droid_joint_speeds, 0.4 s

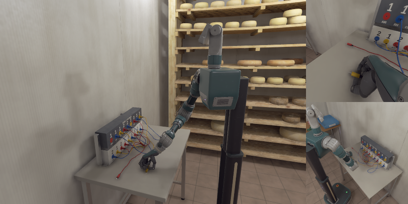R joints 16 25 -65 91 -14 -47 102, 453 36 7, 12 45 -89, 97 -25 0, 14, tips 17 27 106, 18 67 108, 6 44 74, -10 40 66, -21 40 59. Torso joints 866. Base. Camera 411 1027 733, -1 -96 -27, -100 1 -2

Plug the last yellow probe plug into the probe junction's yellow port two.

[-0.01, -0.05, 0.01, -0.13, -0.05, 0.10, 0.02, 0.87, 0.000, 0.006, 0.000, 0.000, -0.006, 0.000, 0.000, 0.000, 0.000, 0.000, 0.000, 0.000, 0.000, 0.000, 0.000, 0.000, 0.000, 0.000, 0.000]
